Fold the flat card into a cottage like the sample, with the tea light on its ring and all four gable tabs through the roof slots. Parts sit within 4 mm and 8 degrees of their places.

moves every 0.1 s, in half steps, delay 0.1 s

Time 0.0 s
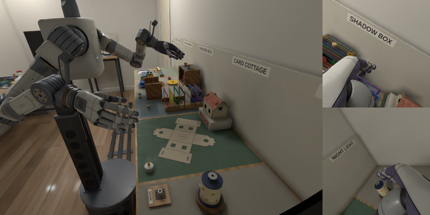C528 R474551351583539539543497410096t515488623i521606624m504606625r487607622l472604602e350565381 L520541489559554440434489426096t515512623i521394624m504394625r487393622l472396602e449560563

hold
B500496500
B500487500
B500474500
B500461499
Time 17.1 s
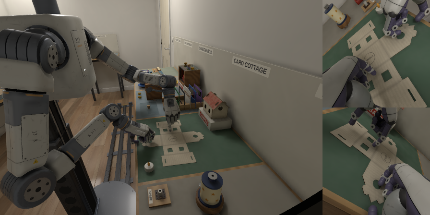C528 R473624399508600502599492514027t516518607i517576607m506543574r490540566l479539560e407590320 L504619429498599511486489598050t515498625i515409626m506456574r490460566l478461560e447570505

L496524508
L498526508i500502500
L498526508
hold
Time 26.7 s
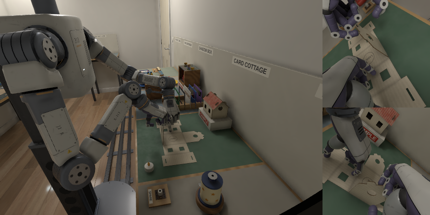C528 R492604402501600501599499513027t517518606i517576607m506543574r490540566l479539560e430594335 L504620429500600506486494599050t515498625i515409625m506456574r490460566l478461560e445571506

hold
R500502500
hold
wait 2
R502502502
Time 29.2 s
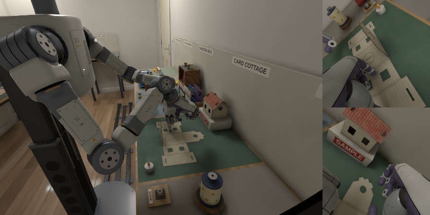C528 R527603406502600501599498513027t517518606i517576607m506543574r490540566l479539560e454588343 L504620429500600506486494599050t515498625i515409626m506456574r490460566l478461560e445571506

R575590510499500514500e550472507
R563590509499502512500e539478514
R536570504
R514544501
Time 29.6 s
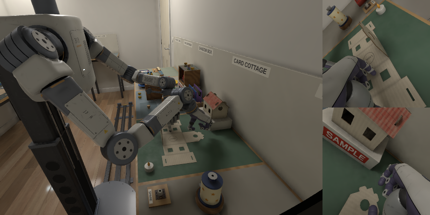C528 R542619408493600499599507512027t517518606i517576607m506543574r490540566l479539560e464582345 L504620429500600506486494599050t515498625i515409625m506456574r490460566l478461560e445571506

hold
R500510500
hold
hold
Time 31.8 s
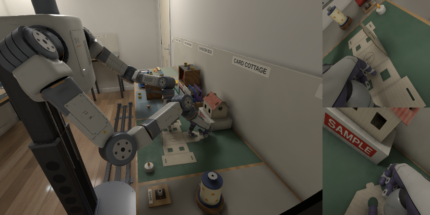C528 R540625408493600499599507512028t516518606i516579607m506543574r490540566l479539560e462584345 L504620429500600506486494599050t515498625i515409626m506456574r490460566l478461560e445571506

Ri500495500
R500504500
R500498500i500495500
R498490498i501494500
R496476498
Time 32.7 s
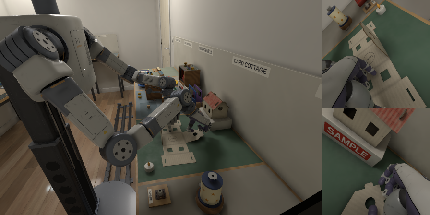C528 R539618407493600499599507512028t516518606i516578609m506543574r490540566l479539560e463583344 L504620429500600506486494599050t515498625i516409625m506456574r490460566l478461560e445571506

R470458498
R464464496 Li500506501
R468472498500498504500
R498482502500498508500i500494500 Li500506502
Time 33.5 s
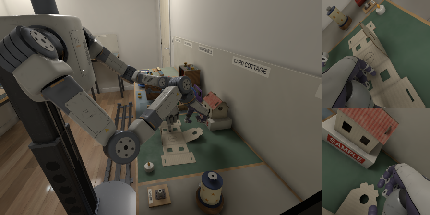C528 R537607407487599499598513512023t516518606i517570606m506543574r490540566l479539560e467580345 L504620429500600506486494599050t515498625i515409626m506456574r490460566l478461560e445571506

R524578501499500516500
R506552500
R502524502 Li500506500
hold
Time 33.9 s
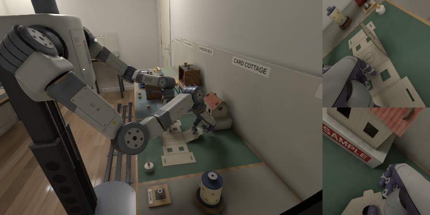C528 R543620408476597498596524512026t516518606i516575607m506543574r490540566l479539560e472577348 L504620429500600506486494599050t515498625i515409626m506456574r490460566l478461560e445571506

hold
R504502500
R490500497
R464494494500502500500
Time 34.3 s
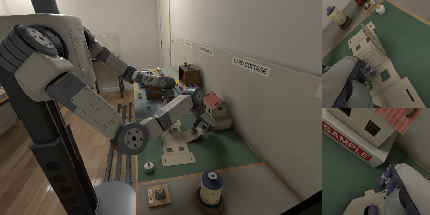C528 R543621408476597498596524512026t516518606i516575607m506543574r490540566l479539560e472577348 L504620429500600506486494599050t515498625i515409625m506456574r490460566l478461560e445571506

R448476493500502498500
R448448493502502492500
R447432489501484488500
R437434481503454486500m500500501
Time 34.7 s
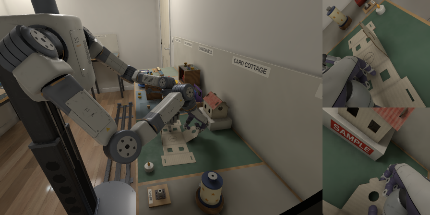C528 R533614406481598499597519512027t517518606i516576608m506543574r490540566l479539560e467580343 L504620429500600506486494599050t515498625i515409625m506456574r490460566l478461560e445571506

R426450474505424486500 Li501506501
R418468468507402486500
R418496464509390487500
R424524460510386491500
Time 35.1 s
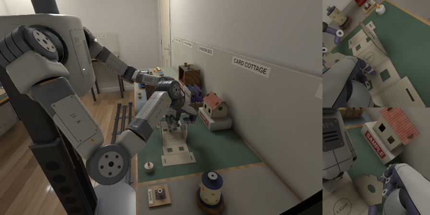C528 R518605401493600495579509560027t517518606i516576608m506543575r490540566l479539560e461579325 L504620429500600506486494599050t515498625i515409625m506456574r490460566l478461560e445571506

R440546463508390496500
R458562468508398500500
R477564477508416500500
R485560487506436502500
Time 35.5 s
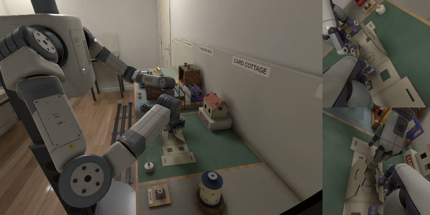C528 R506613394500600497520503598027t517518606i516576607m506543575r490540566l479539560e457571307 L504620429500600506486494599050t515498625i515409625m506456574r490460566l478461560e445571506

R490550495502460502500
R494538498500482502500
R496526500
hold
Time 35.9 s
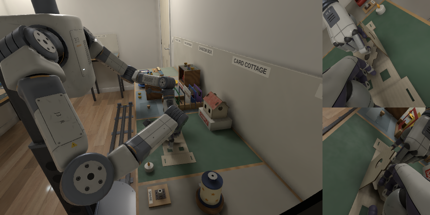C528 R504622393500600499495501600027t516518606i516576607m506543575r490540566l479539560e458571307 L504620429500600506486494599050t515498625i515409625m506456574r490460566l478461560e445571506

R502506500
hold
hold
Ri500501501
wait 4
Ri500501502 Li500506501
hold
hold
hold
R504498500500502500500
R508484500500506500500
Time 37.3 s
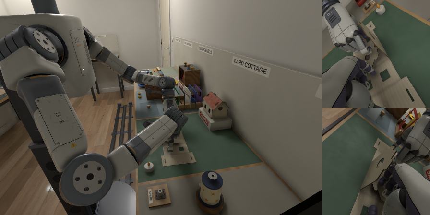C528 R504622393500600499496501600026t516518606i516575608m506543575r490540566l479539560e457571307 L504620429500600506486494599050t515498625i515409625m506456574r490460566l478461560e445571506

R514466503498520500500
R520450507498540500500i500500499
R527444513496560502500
R533444518494574502500
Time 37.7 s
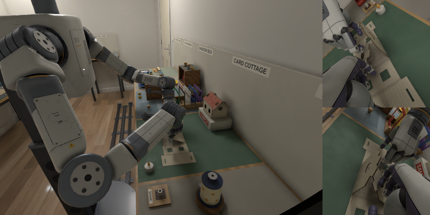C528 R506615394500600498514502599027t517518606i516576608m506543575r490540566l479539560e457570306 L504620429500600506486494599050t515498625i515409626m506456574r490460566l478461560e445571506

R542450528494582502500
R552458533494588504500 Li501506501
R553474547500574502500
R550492571506548494500
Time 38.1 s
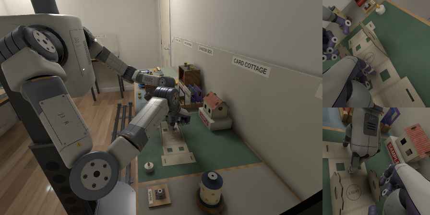C528 R514605399496600496564506577027t516518606i516576608m506543575r490540566l479539560e459574312 L504620429500600506486494599050t515498625i515409626m506456574r490460566l478461560e445571506

R544504570507522490500
R545506546506508494500
R539504516
R528502504
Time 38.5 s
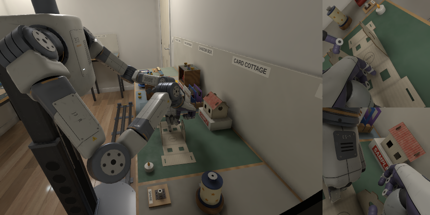C528 R522605410500600500575500566027t516518606i516576608m506543575r490540566l479539560e462578325 L504620429500600506486494599050t515498625i515408626m506456574r490460566l478461560e445571506

R514502501
R508502502
hold
hold
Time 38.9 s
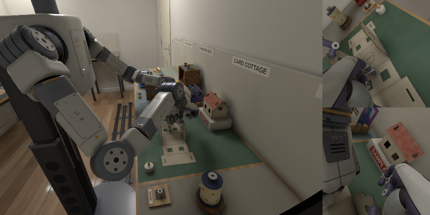C528 R525605410500600501575500566027t516518606i516576608m506543575r490540566l479539560e464578326 L504620429500600506486494599050t515498625i515409626m506456574r490460566l478461560e445571506

Li501506500
hold
hold
R504502502 Li500506501
R506502502 Li500506501
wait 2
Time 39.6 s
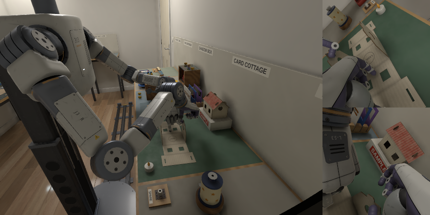C528 R525605410500600501575499566027t516518606i516576608m506543575r490540566l479539560e464578327 L504620429500600506486494599050t515498625i515409625m506456574r490460566l478461560e445571506

hold
R504502500
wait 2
R502494498 L504504504510502503500
R498482492500498500500 L508482496508504502500
R484456471500488500500 L503444482504502500500
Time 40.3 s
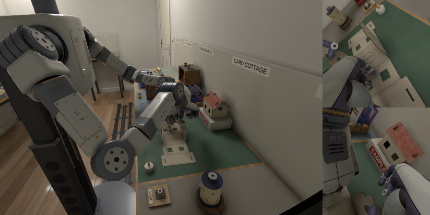C528 R525604410500600501575500566027t516518606i516576608m506543575r490540566l479539560e464578326 L504620429499600507487493599050t515498625i515408625m506456574r490460566l478461560e445571506

R471436447502474500500 L492408464498496496500i500499500
R466444426504458498500 L475396447494490492500i500495500
R467472414504446498500 L466402434489488489500
R471504409504442500500 L464412422485484489500
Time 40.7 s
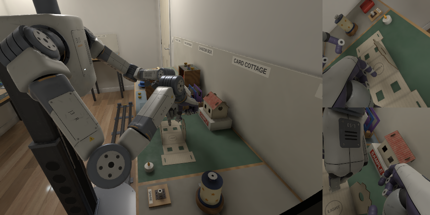C528 R521594402501600502564498577027t516518606i516576608m506543575r490540566l479539560e464572316 L503606423502600507485494599049t515498625i515412626m506456574r490460566l478461560e449568505

R475524411506440500500 L463424414483484489500
R475546413506440500500e458470434 L459440408483482487500
R475562413506440498500e459480452 L455454400481480485500
R473580415506442500500 L450474395479478483500
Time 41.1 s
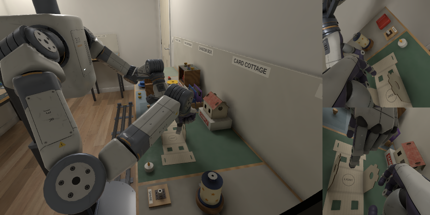C528 R516598384501600505528495596027t516518606i516576608m506543575r490540566l479539560e457564299 L496590406510599497474506596050t515498625i515409626m506456574r490460566l478461560e451571499

R478586421504446498500 L450494391479478483500
R483570445504460498500 L452518394479480483500
R490544468502476500500 L454538398481480485500
R495518486500490500500 L455558404481482485500
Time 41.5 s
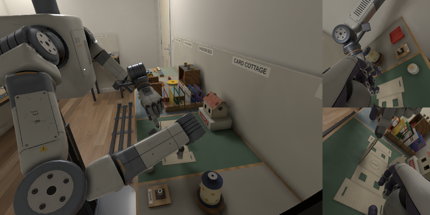C528 R511613369500600508494492599027t516518606i516576608m506543575r490540566l479539560e451563294 L487588385522596486461522590050t515498625i515409626m506456574r490460566l478461560e445581484

L459568414483482485500
R500500500 L469556440487488489500
L482536465494494492500
L495516486
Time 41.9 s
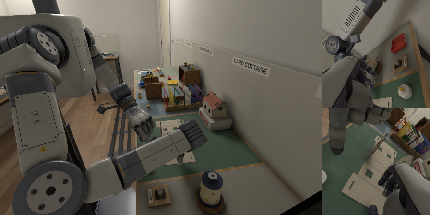C528 R511615367499600508489492599027t516518606i516576608m506543575r490540566l479539560e451563294 L480599368533592479454535582050t515498625i515409626m506456574r490460566l478461560e430591472

L500508496
hold
hold
hold
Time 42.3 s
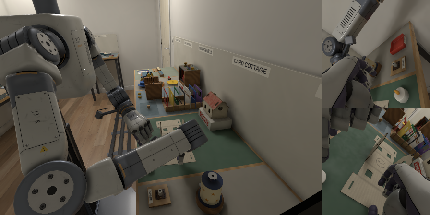C528 R511615368499600508489492599027t516518606i516576608m506543575r490540566l479539560e451563294 L479601366534591478454537581050t515498625i515409626m506456574r490460566l478461560e428592470

hold
hold
R500500500 L502500502
R498498500
hold
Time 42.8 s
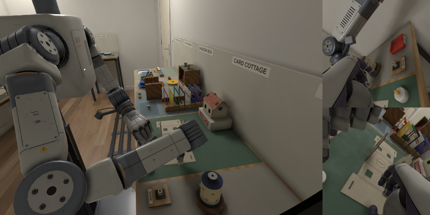C528 R511615368499600508489492599027t516518606i516576608m506543575r490540566l479539560e451563294 L479601366534591478454537581050t515498625i515409626m506456574r490460566l478461560e428592471

hold
hold
L505518490513496509500t500497499i500504499
L513536477527494519500t500490499i500510499e537490444
